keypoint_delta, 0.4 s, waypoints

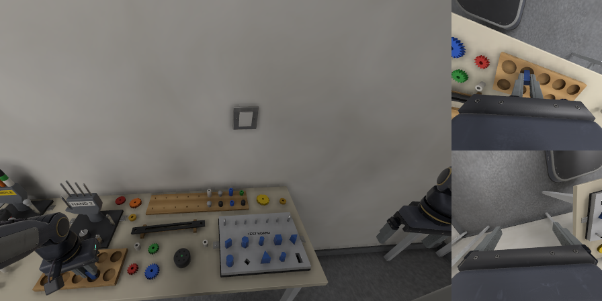R 496 506 258, 0 100 0, -99 0 10, 110. L -402 610 218, 0 100 0, -94 0 -34, 12. Base. Camera 659, 0 60 80, 100 0 0

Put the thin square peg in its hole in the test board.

R500500500 L500482500511500505488500497 B500500500
